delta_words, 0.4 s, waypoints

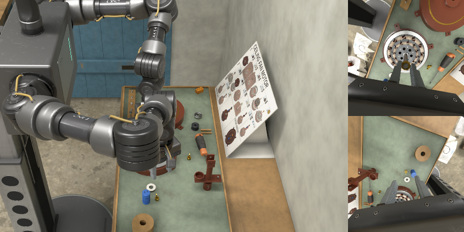R -2 1084 895, 0 100 0, -85 0 -53, 46. L -41 1135 1131, 0 100 0, 95 0 30, 23. Base. Camera 1294, 2 69 73, 100 -4 0

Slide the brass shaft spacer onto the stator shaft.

R right 0 L down 52 tipaway 0 close 2 B500500500
